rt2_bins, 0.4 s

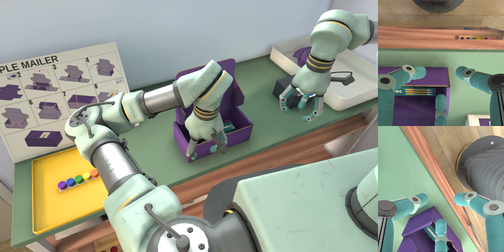R 393 -212 177, 0 0 -100, -64 77 0, 45, tips 0 -31 147, 26 15 147, -26 15 147. L 375 90 123, 9 1 -100, -64 76 -5, 51, tips 0 33 147, 29 -17 146, -29 -17 146. Base. Camera -33 234 665, 67 -18 -73, -26 -97 0

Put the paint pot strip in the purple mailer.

0 128 128 128 128 128 128 174 128 128 128 128 128 128 128 128 128 124 197 127 128 133 128 163 128 128 128 128 128 128 128 128 128 128 128 128
